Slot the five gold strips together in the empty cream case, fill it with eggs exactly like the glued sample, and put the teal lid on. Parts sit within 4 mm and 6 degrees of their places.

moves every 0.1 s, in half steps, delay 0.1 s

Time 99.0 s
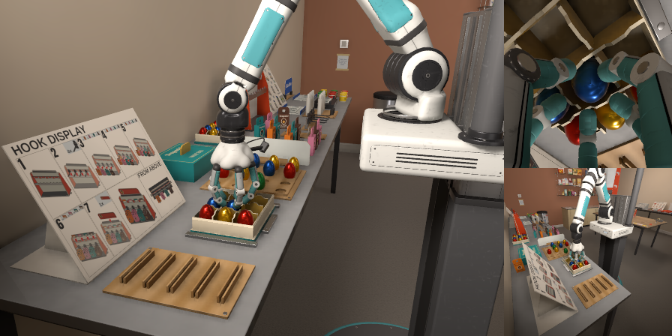C519 R487598482500600500471500404044t500470647i527491647m518524647r483524647l471491646e542449486

R502496502t500499500m501501500r499502500
R502482502t500497500i503499500m502503500r498503499l497499500
R504468510
R505464536m501502500
R506472564r499501500
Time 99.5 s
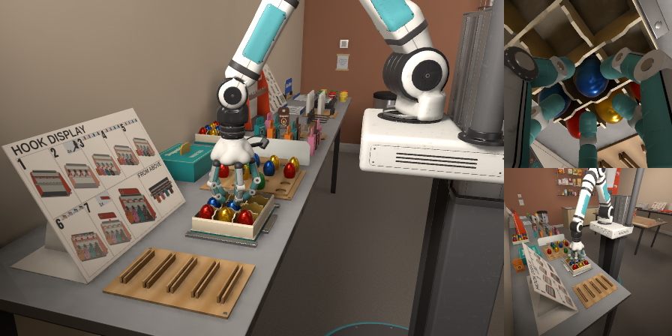C519 R487594483500600500471500404049t500467647i530490647m519526647r481526646l469490646e544447487

R509482592
R511492610
R510496618
R510498622
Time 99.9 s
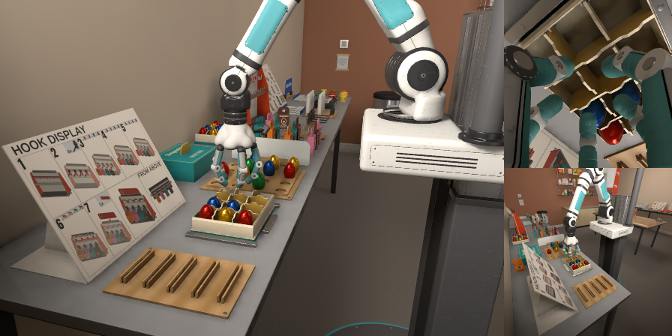C519 R488590501500600500471500404051t500467647i531489647m520527647r481527646l468490646e548445495

R512498624
R512498624
R512500624
R510500622
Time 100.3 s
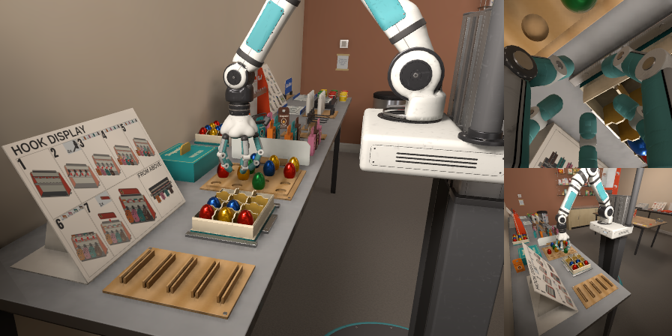C519 R490590525500600499471499404051t500467647i531489647m519527647r481527646l468490646e548446507

R509502610
R509506596
R508514570
R505520544
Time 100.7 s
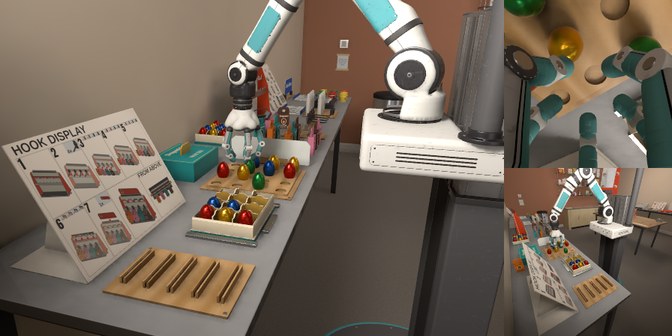C519 R492591553500600499472499404051t500467647i531489647m519527647r481527646l468490646e548450519

R501514520
hold
hold
hold
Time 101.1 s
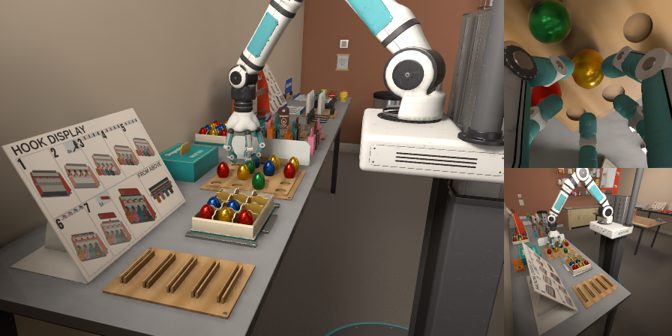C519 R492594559500600500471500404051t500467647i531489647m519527647r480527646l468490646e546453522

hold
hold
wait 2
R502516498t500504500i496502500m498497500r502498500l503501500
R502534498t500505500i494502500m497495500r503497500l504501500
